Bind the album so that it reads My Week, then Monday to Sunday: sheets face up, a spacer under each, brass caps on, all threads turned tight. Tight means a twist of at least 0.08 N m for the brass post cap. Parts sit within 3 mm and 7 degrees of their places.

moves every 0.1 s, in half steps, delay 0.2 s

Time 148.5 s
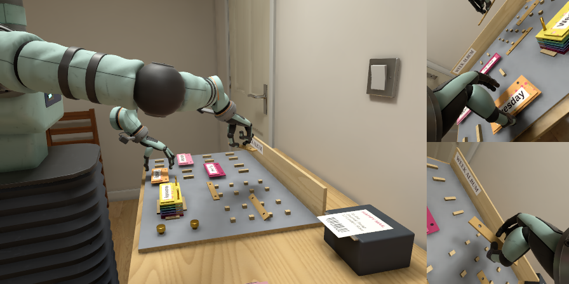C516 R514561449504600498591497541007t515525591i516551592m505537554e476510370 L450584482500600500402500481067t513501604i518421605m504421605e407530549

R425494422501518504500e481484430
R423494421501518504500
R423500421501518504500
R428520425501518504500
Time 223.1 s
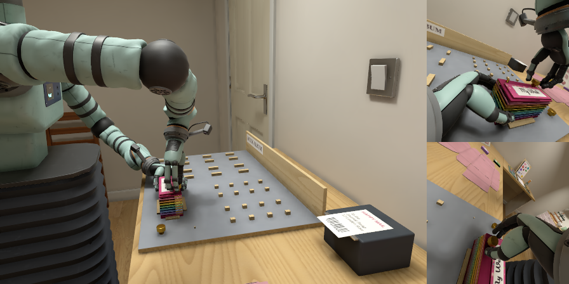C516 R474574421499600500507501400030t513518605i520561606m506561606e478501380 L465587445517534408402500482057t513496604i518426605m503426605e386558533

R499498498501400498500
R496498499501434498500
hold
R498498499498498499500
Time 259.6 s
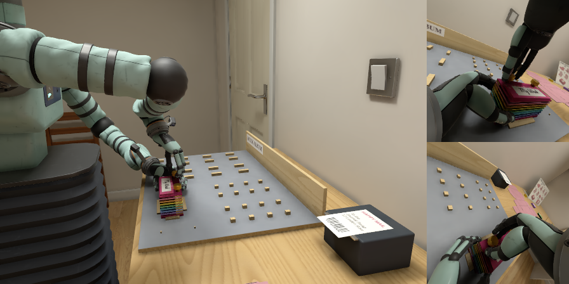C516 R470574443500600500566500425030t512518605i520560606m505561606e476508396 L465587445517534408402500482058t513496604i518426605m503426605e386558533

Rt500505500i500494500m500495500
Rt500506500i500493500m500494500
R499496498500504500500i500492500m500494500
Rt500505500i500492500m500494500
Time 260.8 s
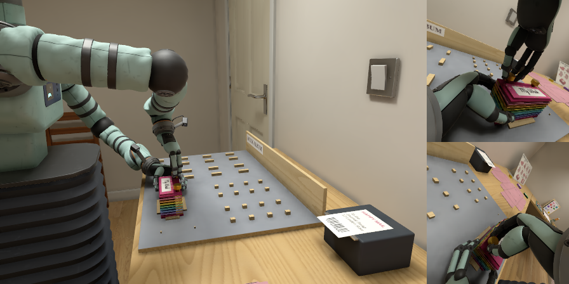C516 R470575443500600500515500401013t512525604i521551606m505552605e476501402 L465587445517534408402500482058t513496604i518426605m503426605e386558533

R498496499500604500500m500492497
R498496499502604501500
R498496499502602501500
R498498499500602500500
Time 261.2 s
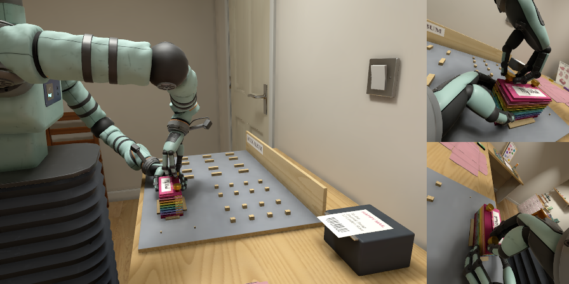C516 R470575443500600500439500421013t512526604i521550606m505552605e477500398 L465587445517534408402500482058t513496604i518426605m503426605e386558533

R500496500500604500500
R499496498500604500500t502513496i497490497m500494497
R498498499502602499500t502515495e499498416
R498498499502602499500t503516495i497490496m500493497
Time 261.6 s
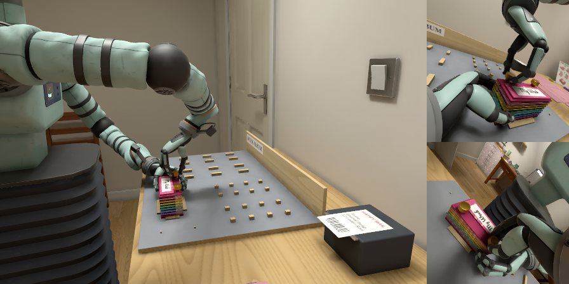C516 R470575443500600499401500490013t512525604i521550606m505551605e478502383 L465587445517534408402500482058t513496604i518426605m503426605e386558533

R499496498502604501500
R499498498500604500500e488478428
R496498499500596500500
R496496499502576499500
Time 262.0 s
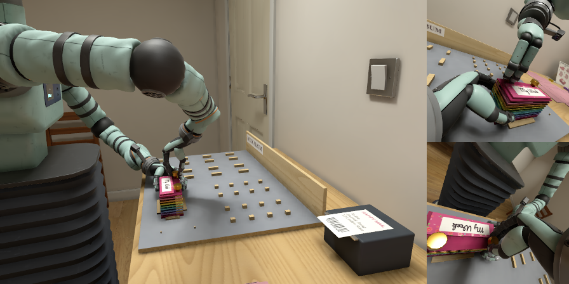C516 R471575443500600499424501565013t512525604i520550606m506551605e476499365 L465587445517534408402500482058t513496604i518426605m503426605e386558534

R496498499502560499500e500454494
R498498499501554498500
R496498499500550500500e502460509
R492498500499550502500e493526475
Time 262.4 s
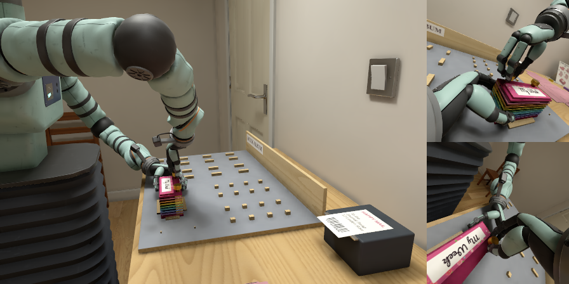C516 R471575443501600500471500596013t512525604i520550606m506551605e476487363 L465587445517534408402500482058t513496604i518426605m503426605e386558534

R494498500499552502500t503514496i498490497m499494498e484574447
R498498499500552500500t504516495m499493497e478590446
R499498498501560498500
R498498499501582498500
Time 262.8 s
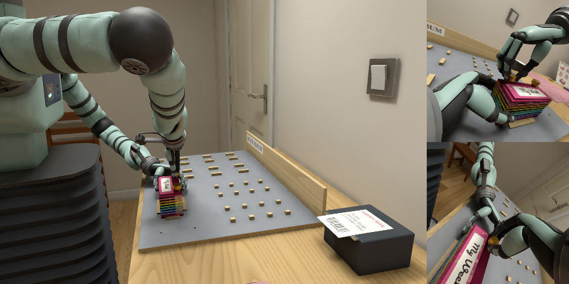C516 R470575443499600499509501600013t512525604i520550606m505551605e473499355 L465587445517534408402499482058t513496604i518426605m503426605e386558534

R498498501501600498500i498489496
R498498501501606498500
R498498501501606498500e501570563
R498498501498606499500
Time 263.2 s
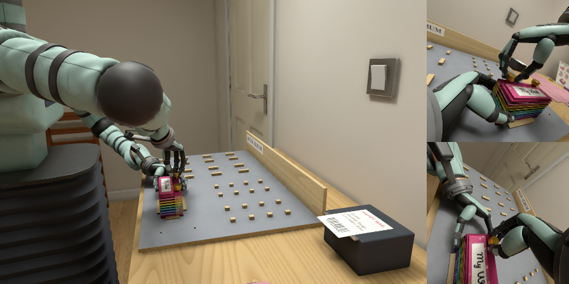C516 R470575443499600500567501574013t512525604i520550606m505551605e470516356 L465587445517534408402500482058t513496604i518426605m503426605e386558534

R498496501499588498500
R498496501499546498500
hold
hold
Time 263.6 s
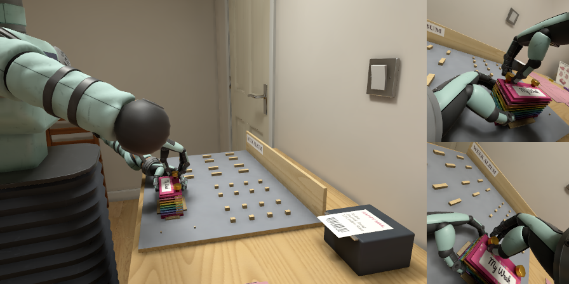C516 R470575443500600501599500513013t512525604i521550606m505551605e470526369 L465587445517534408402500482058t513496604i518426605m503426605e386558534

hold
R498496499498498499500t502510497i498494498m500496498
R496498499498496499500t500502500i500499500m500499500
R496498499498492499500t500499500i500501500m500501500
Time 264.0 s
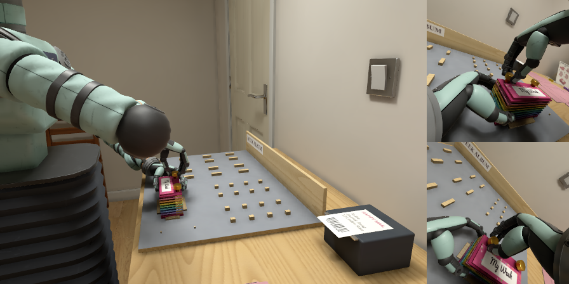C516 R470575443500600501599500512013t512525604i521550606m505551605e470526369 L465587445517534408402500482058t513496604i518426605m503426605e386558534

R498496499500482500500t500498500i500501500m500501500
R498498499500448500500t500498500i500501500m500502500
R498498499500414500500t500498500i500502500m500503500e503444432
R499496498500398500500t500493500i500510499m500508500
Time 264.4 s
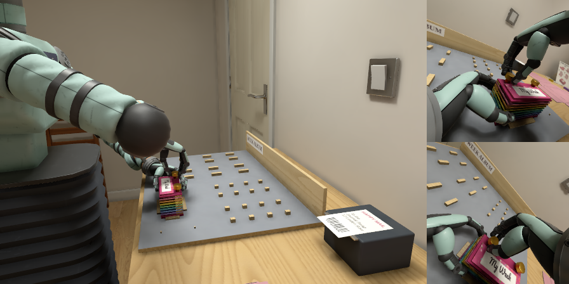C516 R470575443500600500595500533017t512523604i521552606m505553605e470524364 L465587445517534408402500482058t513496604i518426605m503426605e386558534

R497496497500394500500t500494500i499510499
R496498499499392502500t500497500i499506499m500504500
R498498499501396502500
R499496502501414502500e524406524
